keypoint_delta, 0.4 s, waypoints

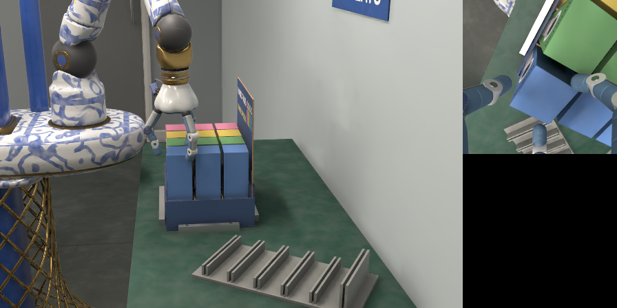R -116 386 1234, 1 100 6, 99 -1 11, 73, tips 0 -43 146, 40 23 146, -40 23 147. Base. Camera 569, 0 31 95, 100 0 0

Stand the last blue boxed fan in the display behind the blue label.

R498451500463501495538500504t500479501i517510500m482510500 B500501500
